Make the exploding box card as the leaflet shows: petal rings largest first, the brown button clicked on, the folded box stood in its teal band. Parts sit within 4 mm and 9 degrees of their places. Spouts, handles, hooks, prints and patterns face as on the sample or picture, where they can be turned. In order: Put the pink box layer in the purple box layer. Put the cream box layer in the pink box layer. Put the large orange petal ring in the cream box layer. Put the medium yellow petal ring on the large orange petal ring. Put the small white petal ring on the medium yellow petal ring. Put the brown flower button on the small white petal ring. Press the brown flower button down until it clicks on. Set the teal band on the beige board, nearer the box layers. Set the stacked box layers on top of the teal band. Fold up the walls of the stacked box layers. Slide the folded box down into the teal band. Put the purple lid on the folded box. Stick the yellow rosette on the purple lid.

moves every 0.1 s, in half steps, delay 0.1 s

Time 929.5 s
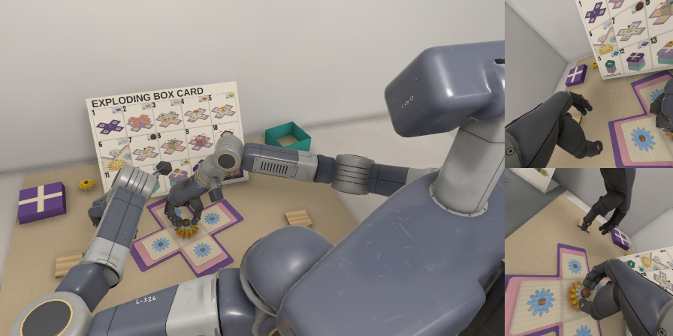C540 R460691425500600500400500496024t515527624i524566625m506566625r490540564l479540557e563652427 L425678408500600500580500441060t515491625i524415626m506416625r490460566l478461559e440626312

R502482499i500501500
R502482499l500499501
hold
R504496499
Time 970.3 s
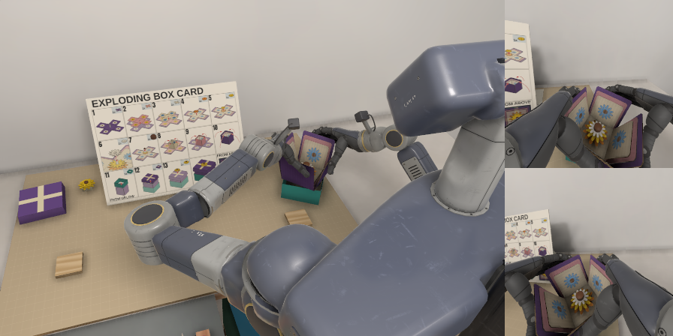C540 R549671469429570489484500599096t515464607i521630607m504630608r487631604l469625584e631685403 L536671466569569519526500403096t515537605i521370607m504370608r488369605l470376585e457640370

R499498498500500500500
hold
Li501501500
Rt500500499 Lt501500500
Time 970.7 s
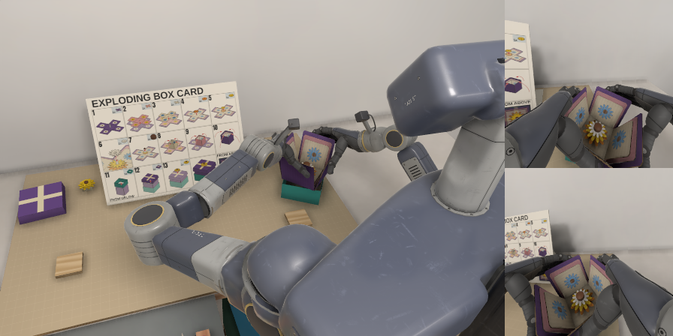C540 R549671469429569489484500599096t516464607i521630607m504630608r487631604l469625584e631685403 L536671466570569519526500403096t515537606i521370607m504370608r488369605l470376585e457640369

Li501501500
Lt500499500i500501501
Ri500500501 Lt500495505i500506507m500503504r500501501
Lt498489510i500513511m500511509r500506506l500502503
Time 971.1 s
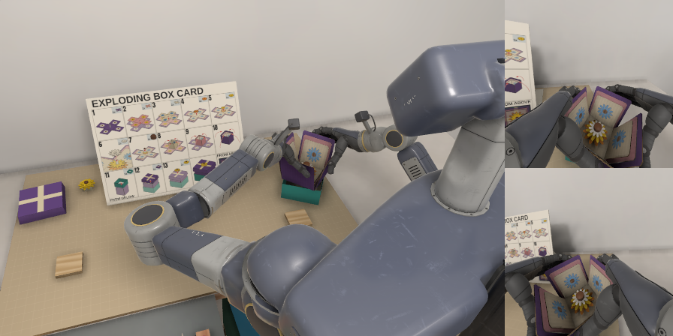C540 R549671469429570489484500599096t515463605i521630607m504630608r487631604l469625584e631685403 L536671466570569519526500403096t515536606i521370607m504370608r488369605l470376585e457640370

Lt495483513i500519514m500514512r500515512l500506507
Ri499499500 Lt500482511i500518511m500515511r500518513l501514514
Rt500501501 Lt501486507i500511506r499513509l502516514
Ri500499500 Lt505491505i500506503m500509505r500507504
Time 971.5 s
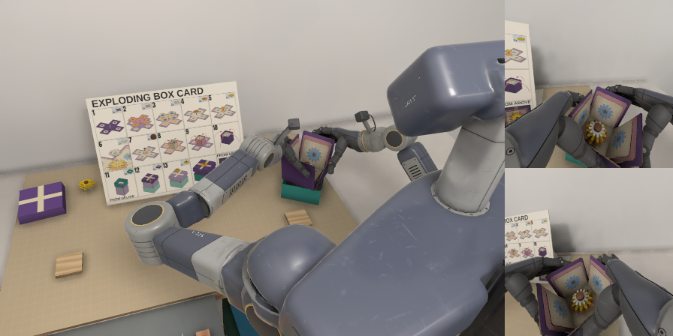C540 R549671469429570489484500599096t515463605i521630607m504630608r487631604l469625584e631685403 L536671466570569519526500403096t513519620i521388622m504386622r488385617l470386595e457640370

Ri500499500 Lt504493503i500507503m500506503r500506503
Lt504494503i500508503l501503502
Lt501495502
Li500505502m500501500
